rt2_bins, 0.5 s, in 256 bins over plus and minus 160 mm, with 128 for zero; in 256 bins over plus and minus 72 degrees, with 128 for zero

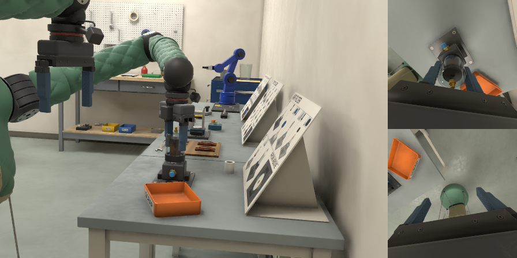R 541 -144 1060, 0 0 -100, -10 -100 0, 110. L 623 252 909, 0 0 -100, 84 -54 0, 54. Camera 1039 -846 1166, -31 93 -17, 95 32 5

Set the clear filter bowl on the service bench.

0 128 128 128 128 128 128 0 128 128 130 128 128 193 152
